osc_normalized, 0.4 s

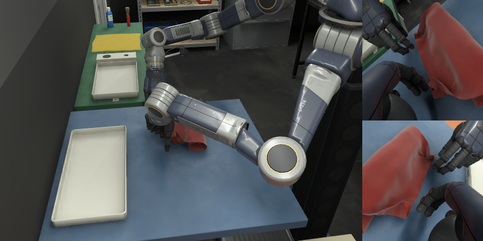R 471 -122 21, 0 0 -100, 4 100 0, 48, tips 15 14 124, 24 77 125, 6 78 125, -10 40 66, -22 39 60. L 471 64 23, 0 -1 -100, -3 100 -1, 49, tips 15 -15 124, 24 -78 125, 6 -79 125, -10 -40 66, -21 -39 60. Base. Camera 518 852 630, -10 -82 -56, -99 12 0

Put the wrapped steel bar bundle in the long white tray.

[0.002, 0.001, 0.003, 0.000, 0.000, 0.000, 0.00, 0.000, 0.000, 0.000, -0.001, 0.011, -0.001, 0.000, 0.000, 0.000, 0.000, 0.000, 0.000, 0.000, 0.000, 0.000, 0.004, 0.003, -0.001, 0.000, 0.000, 0.000, -0.01, 0.000, 0.000, 0.000, 0.000, -0.007, -0.001, 0.000, 0.000, 0.000, 0.000, 0.000, 0.000, 0.000, 0.000, 0.000, 0.000, 0.000, 0.000]
